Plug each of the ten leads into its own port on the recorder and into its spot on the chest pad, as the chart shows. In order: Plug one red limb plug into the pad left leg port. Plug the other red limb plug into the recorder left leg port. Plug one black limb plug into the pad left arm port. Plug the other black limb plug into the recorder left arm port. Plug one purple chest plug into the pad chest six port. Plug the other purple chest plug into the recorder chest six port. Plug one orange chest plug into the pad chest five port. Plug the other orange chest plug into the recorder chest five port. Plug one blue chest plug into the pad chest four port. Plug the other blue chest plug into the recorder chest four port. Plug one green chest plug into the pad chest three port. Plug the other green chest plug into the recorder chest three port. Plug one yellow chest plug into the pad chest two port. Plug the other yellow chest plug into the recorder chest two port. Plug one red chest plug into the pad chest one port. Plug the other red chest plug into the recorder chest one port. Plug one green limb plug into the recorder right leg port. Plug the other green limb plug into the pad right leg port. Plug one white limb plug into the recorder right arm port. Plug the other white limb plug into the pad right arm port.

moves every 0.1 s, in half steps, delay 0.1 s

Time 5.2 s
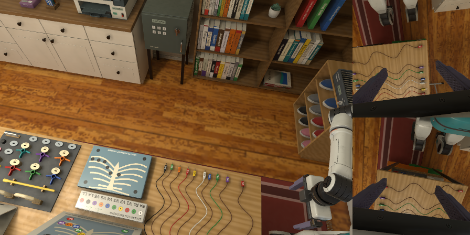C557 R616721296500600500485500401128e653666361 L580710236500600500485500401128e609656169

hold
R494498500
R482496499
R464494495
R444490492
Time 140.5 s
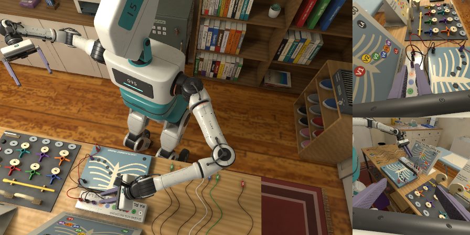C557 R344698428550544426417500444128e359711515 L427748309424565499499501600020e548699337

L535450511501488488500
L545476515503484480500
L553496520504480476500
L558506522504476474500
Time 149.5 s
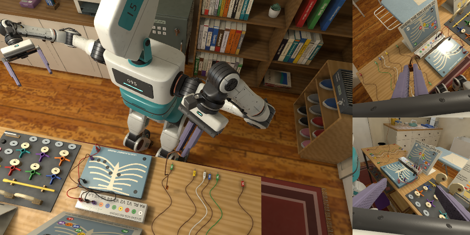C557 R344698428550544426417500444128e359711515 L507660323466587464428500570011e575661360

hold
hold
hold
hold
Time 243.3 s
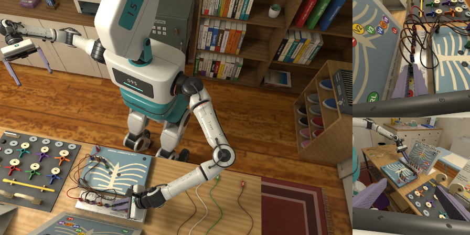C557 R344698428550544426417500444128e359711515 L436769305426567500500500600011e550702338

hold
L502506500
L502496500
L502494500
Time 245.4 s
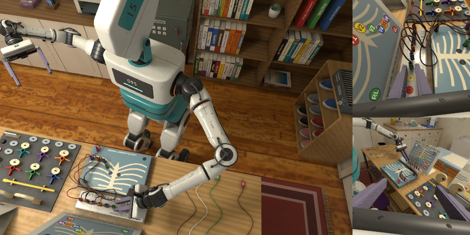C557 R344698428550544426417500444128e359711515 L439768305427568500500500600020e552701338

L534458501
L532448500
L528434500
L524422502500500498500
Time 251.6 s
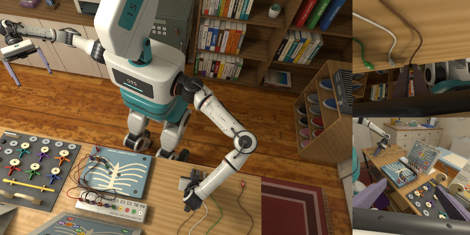C557 R344698428550544426417500444128e359711515 L530775350513572568402500518011e570693349

L502414502492504501500
L499414488486508503500
L498416472480512504500
L497418460475512506500
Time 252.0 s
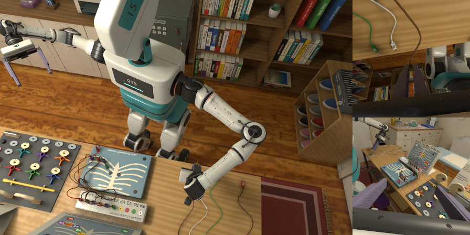C557 R344698428550544426417500444128e359711515 L530757349514579560403500522011e577689355

L495420454473514508500
L494420451471516508500
L492420451471514510500e500474504
L491420453471514510500e502466506
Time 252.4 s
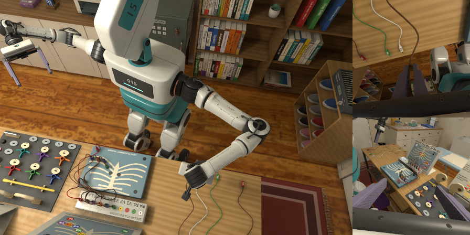C557 R344698428550544426417500444128e359711515 L529739339514591540405500533011e579685357

L493420455471514512500e501464508
L495418462471514512500e507466515
L494418467471514512500e507466517
L494418475473514512500e508464521
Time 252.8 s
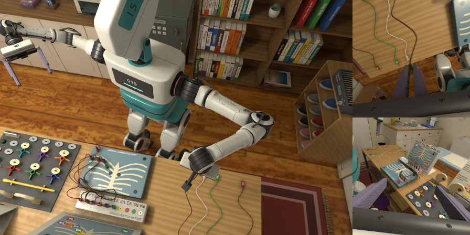C557 R344698428550544426417500444128e359711515 L527721330508598517409500542011e580678360

L495416484475514514500e508470521
L495414488475514514500e510474523
L495414488475514514500e508478521
L493414487475512514500e505480516
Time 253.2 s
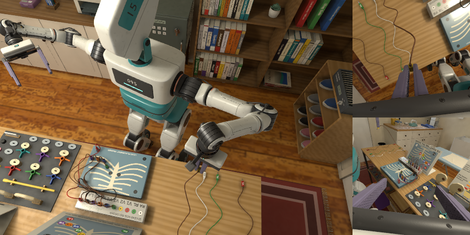C557 R344698428550544426417500444128e359711515 L526702326498600497415500552011e582671364

L493414487477512516500e505484514
L495414488477514516500e503484512
L495414488477514516500
L493414489477512518500
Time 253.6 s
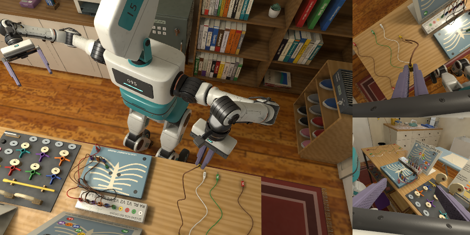C557 R344698428550544426417500444128e359711515 L525683323485597480420500561011e583667368

L493414489479512518500
L493422489481512517500e494492496
L493434491483510515500e493496491
L496454494487506511500e496498496
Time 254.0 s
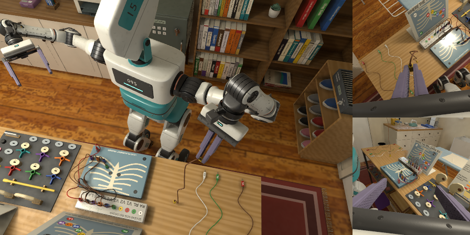C557 R344698428550544426417500444128e359711515 L523665321470590468426500568011e582664368

L498470498491504507500e498498498
L498486500
hold
hold
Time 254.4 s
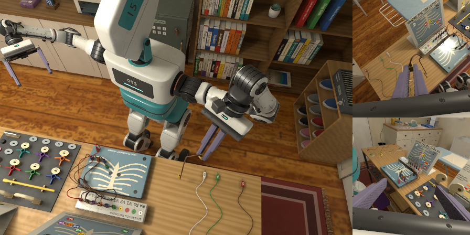C557 R344698428550544426417500444128e359711515 L523660321465586464428500569011e582664367

hold
hold
hold
hold
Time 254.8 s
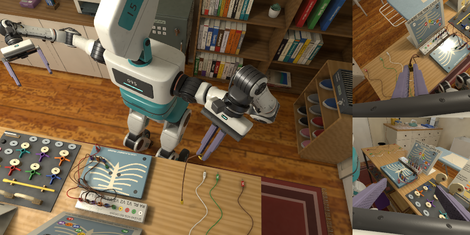C557 R344698428550544426417500444128e359711515 L523660321465586464428500569011e582664367

hold
hold
hold
hold
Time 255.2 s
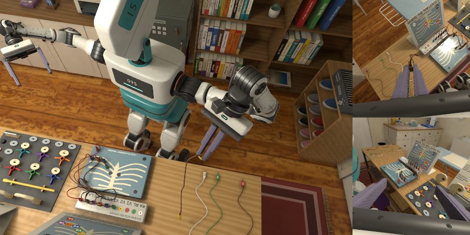C557 R344698428550544426417500444128e359711515 L523660321465586464428500569011e582664367

hold
hold
hold
hold
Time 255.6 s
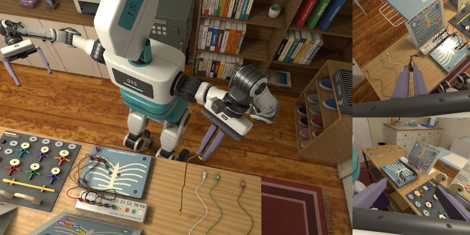C557 R344698428550544426417500444128e359711515 L523660321465586464428500569011e582664367

hold
hold
hold
hold
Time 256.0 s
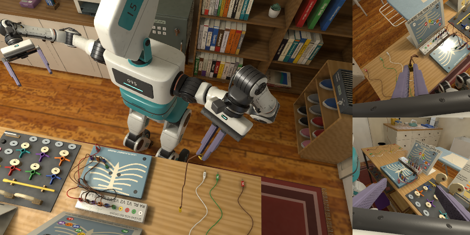C557 R344698428550544426417500444128e359711515 L523660321465586464428500569011e582664367

hold
hold
hold
hold
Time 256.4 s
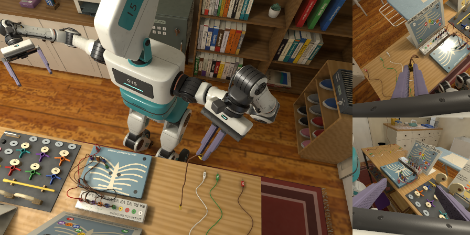C557 R344698428550544426417500444128e359711515 L523660321465586464428500569011e582664367

hold
hold
hold
hold
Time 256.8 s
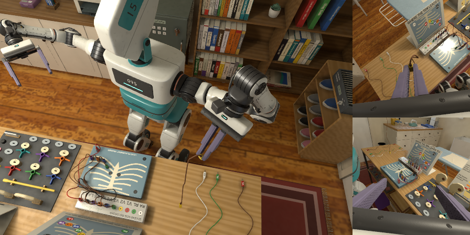C557 R344698428550544426417500444128e359711515 L523660321465586464428500569011e582664367

hold
hold
hold
hold
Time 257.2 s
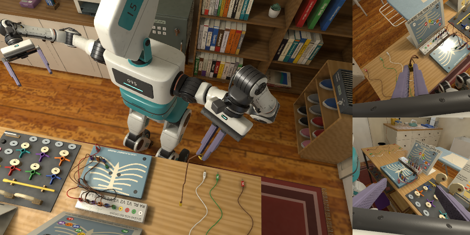C557 R344698428550544426417500444128e359711515 L523660321465586464428500569011e582664367

hold
hold
hold
hold
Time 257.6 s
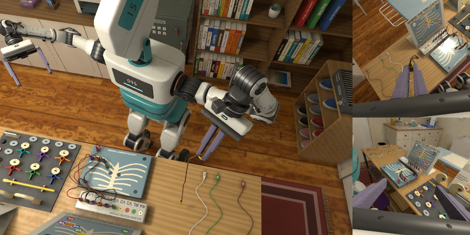C557 R344698428550544426417500444128e359711515 L523660321465586464428500569011e582664367

hold
hold
hold
hold
